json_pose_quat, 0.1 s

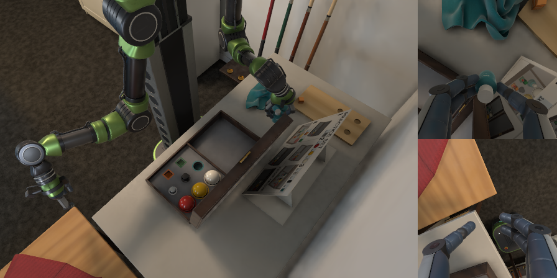R 62 -671 133, 0 0 -100, -94 34 0, 42, tips 0 -30 145, 12 29 146, -12 29 146. L 413 109 138, 1 1 -100, 86 52 1, 27, tips 0 22 144, 12 -22 146, -12 -22 146. Base. Camera 683 -572 1120, -35 36 -86, 74 67 -3
{"right": {"position": [0.062, -0.671, 0.133], "rotation": [0.000, -0.573, 0.819, -0.002], "gripper": 0.042, "thumb": [0.000, -0.030, 0.145], "index": [0.012, 0.029, 0.146], "middle": [-0.012, 0.029, 0.146]}, "left": {"position": [0.413, 0.109, 0.138], "rotation": [0.001, 0.492, 0.871, 0.005], "gripper": 0.027, "thumb": [0.000, 0.022, 0.144], "index": [0.012, -0.022, 0.146], "middle": [-0.012, -0.022, 0.146]}, "base": [0.000, 0.000, 0.000]}

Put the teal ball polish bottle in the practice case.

{"right": {"index": [0.012, 0.029, 0.147], "middle": [-0.012, 0.029, 0.147]}, "left": {"position": [0.388, 0.037, 0.138], "rotation": [0.000, 0.506, 0.863, 0.000], "gripper": 0.012, "thumb": [0.000, 0.012, 0.141], "index": [0.012, -0.013, 0.143], "middle": [-0.012, -0.013, 0.143]}}
